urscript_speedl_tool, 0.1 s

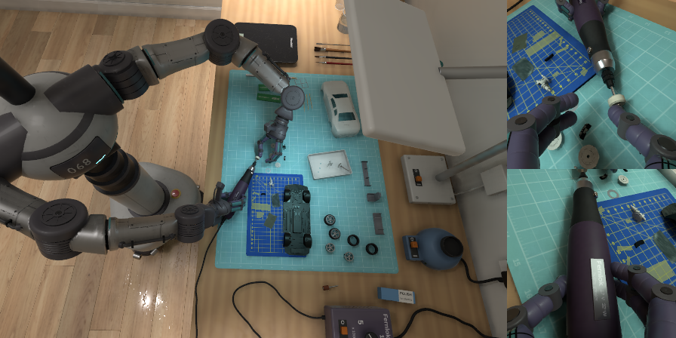R -17 677 189, 54 66 52, 84 -34 -43, 25, tips 0 -20 95, 8 17 96, -8 17 97. L 60 673 301, -37 59 -72, -70 33 63, 21, tips 0 17 96, 8 -15 97, -8 -15 96. Camera 699, 4 93 37, 100 -4 0

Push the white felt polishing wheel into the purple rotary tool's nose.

speedl(in_tool([0.000, 0.000, 0.000, 0.00, 0.00, 0.00]), a=5) # right
rq_move(224) # right
set_thumb([0.000, 0.000, 0.000]) # right
set_index([0.000, 0.000, 0.000]) # right
set_middle([0.000, 0.000, 0.000]) # right
speedl(in_tool([-0.014, 0.005, -0.022, 0.00, 0.00, 0.00]), a=5) # left
rq_move(238) # left
set_thumb([0.000, 0.000, 0.000]) # left
set_index([0.000, 0.000, 0.000]) # left
set_middle([0.000, 0.000, 0.000]) # left
